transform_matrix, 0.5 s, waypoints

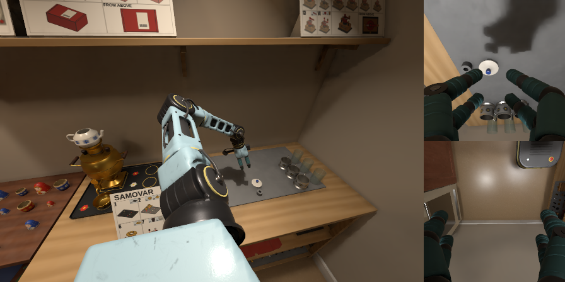R 330 -478 1267, 0 0 -100, 0 100 0, 112, tips 19 -66 131, 19 66 131, -19 66 131, -19 -66 131. L 358 591 963, 33 -7 -94, 18 98 0, 28, tips 19 22 131, 19 -22 131, -19 -23 131, -19 22 131. Base. Head 78 36. Camera 69 86 1517, 17 79 -59, 98 -21 0
right matrix: -1.000 0.001 -0.001 0.330 0.001 1.000 0.001 -0.478 0.001 0.001 -1.000 1.267; gripper: 0.112; thumb: 0.019 -0.066 0.131; index: 0.019 0.066 0.131; middle: -0.019 0.066 0.131; ring: -0.019 -0.066 0.131
left matrix: -0.927 0.183 0.329 0.358 0.171 0.983 -0.065 0.591 -0.335 -0.005 -0.942 0.963; gripper: 0.028; thumb: 0.019 0.022 0.131; index: 0.019 -0.022 0.131; middle: -0.019 -0.023 0.131; ring: -0.019 0.022 0.131
base: 0.000 0.000 0.000
head: 1.362 0.625

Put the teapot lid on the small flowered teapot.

right matrix: -1.000 0.001 -0.001 0.331 0.001 1.000 0.001 -0.477 0.001 0.001 -1.000 1.267
left matrix: -0.887 0.179 0.426 0.460 0.163 0.984 -0.075 0.556 -0.432 0.003 -0.902 0.888; gripper: 0.029; ring: -0.019 0.023 0.131
